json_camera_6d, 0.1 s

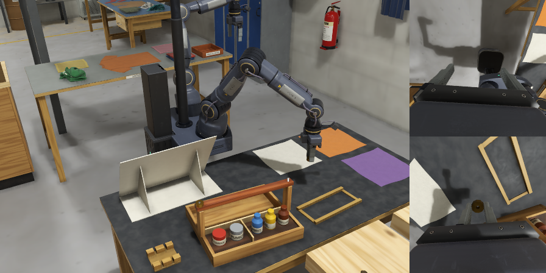R 447 86 1670, 5 88 48, 4 47 -88, 27. L 170 -564 2231, 4 88 48, 40 42 -81, 110. Base. Camera 1060, -4 -88 -48
{"right": {"position": [0.447, 0.086, 1.670], "rotation": [0.998, -0.064, 0.015, 0.043, 0.474, -0.879], "gripper": 0.027}, "left": {"position": [0.170, -0.564, 2.231], "rotation": [0.915, -0.225, 0.335, 0.401, 0.422, -0.813], "gripper": 0.110}, "base": [0.000, 0.000, 0.000]}

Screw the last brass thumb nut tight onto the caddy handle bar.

{"right": {"position": [0.422, 0.085, 1.629], "rotation": [0.992, -0.097, 0.078, 0.114, 0.469, -0.876], "gripper": 0.022}, "left": {"position": [0.170, -0.564, 2.231], "rotation": [0.915, -0.226, 0.334, 0.401, 0.422, -0.813], "gripper": 0.110}, "base": [0.000, 0.000, 0.001]}
